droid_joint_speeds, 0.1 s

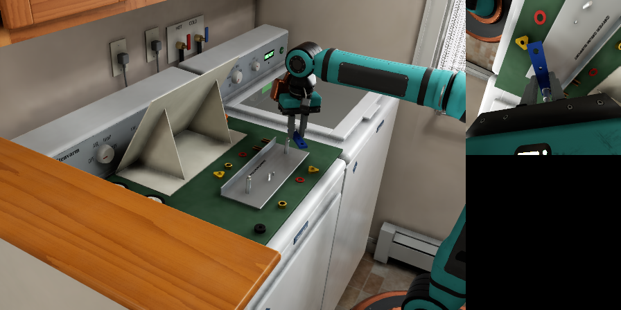R joints 1 -11 102 0 89 43, 543 -7 106, 1 -1 -100, 69 72 0, 23. Camera 56 1133 743, 45 -73 -51, -84 -54 3

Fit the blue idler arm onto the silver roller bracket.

[-0.19, 0.02, 0.01, -0.01, -0.02, 0.91, 1.00]
